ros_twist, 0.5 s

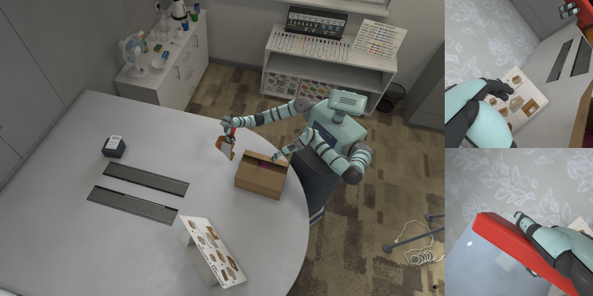R 563 -204 1437, -24 93 26, 97 22 12, 0, tips 56 80 66, 18 40 70, 4 38 63. L 422 -1 1394, 31 -14 -94, -95 4 -31, 81, tips 13 22 97, 18 -100 97, 4 -101 99. Base. Camera 1157 573 2758, -31 -48 -82, -83 55 -2

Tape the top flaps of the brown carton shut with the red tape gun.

right_twist: {linear: {x: 0.012, y: -0.025, z: -0.062}, angular: {x: 0.01, y: 0.00, z: 0.00}}
right_gripper: {position: 0.000}
right_thumb: {thumb_x: 0.000, thumb_y: 0.000, thumb_z: 0.000}
right_index: {index_x: 0.000, index_y: 0.000, index_z: 0.000}
right_middle: {middle_x: 0.000, middle_y: 0.000, middle_z: 0.000}
left_twist: {linear: {x: -0.038, y: -0.005, z: -0.105}, angular: {x: -0.62, y: 0.24, z: 0.30}}
left_gripper: {position: 0.080}
left_thumb: {thumb_x: 0.000, thumb_y: 0.000, thumb_z: 0.000}
left_index: {index_x: 0.000, index_y: 0.000, index_z: 0.000}
left_middle: {middle_x: 0.000, middle_y: 0.000, middle_z: 0.000}
cmd_vel: {linear: {x: 0.000, y: 0.000}, angular: {z: 0.000}}
